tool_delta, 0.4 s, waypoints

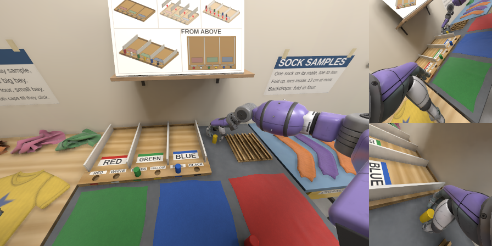R 167 452 492, 0 100 0, -68 0 73, 39, tips 15 20 125, 24 74 126, 6 73 125, -10 40 66. L -407 290 39, 0 100 0, -38 0 -93, 96, tips 15 12 123, 21 -106 124, 4 -106 125, -13 -107 122. Base. Head -28 36. Camera 493, 0 59 81, 100 0 0

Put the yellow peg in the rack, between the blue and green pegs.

R500500500500500500484t500510500i500491500m500492501r500500500 L500500500
